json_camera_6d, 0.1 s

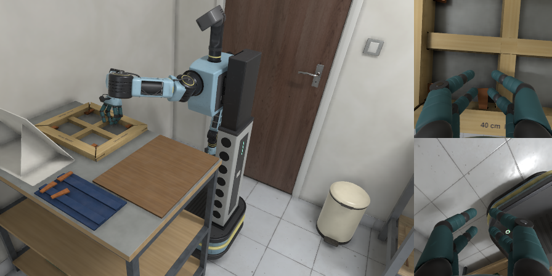R 25 165 2115, -8 85 53, 44 50 -74, 20, tips 19 -18 131, 19 18 131, -19 18 131, -19 -18 131. L -477 -85 1470, -22 94 25, -89 -29 34, 27, tips 19 22 131, 19 -22 131, -19 -17 133, -19 16 133. Base. Camera 1634, 8 -84 -53
{"right": {"position": [0.025, 0.165, 2.115], "rotation": [0.894, -0.176, 0.411, 0.441, 0.505, -0.742], "gripper": 0.020, "thumb": [0.019, -0.018, 0.131], "index": [0.019, 0.018, 0.131], "middle": [-0.019, 0.018, 0.131], "ring": [-0.019, -0.018, 0.131]}, "left": {"position": [-0.477, -0.085, 1.470], "rotation": [-0.395, 0.149, -0.907, -0.893, -0.294, 0.340], "gripper": 0.027, "thumb": [0.019, 0.022, 0.131], "index": [0.019, -0.022, 0.131], "middle": [-0.019, -0.017, 0.133], "ring": [-0.019, 0.016, 0.133]}, "base": [0.000, 0.000, 0.000]}

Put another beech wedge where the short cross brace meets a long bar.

{"right": {"position": [0.024, 0.165, 2.115], "rotation": [0.894, -0.177, 0.411, 0.441, 0.505, -0.742], "gripper": 0.020, "thumb": [0.019, -0.018, 0.131], "index": [0.019, 0.018, 0.132], "middle": [-0.019, 0.018, 0.132], "ring": [-0.019, -0.018, 0.132]}, "left": {"position": [-0.477, -0.085, 1.470], "rotation": [-0.395, 0.150, -0.906, -0.893, -0.294, 0.341], "gripper": 0.027, "thumb": [0.019, 0.022, 0.131], "index": [0.019, -0.022, 0.131], "middle": [-0.019, -0.027, 0.133], "ring": [-0.019, 0.024, 0.133]}, "base": [0.000, 0.000, 0.000]}
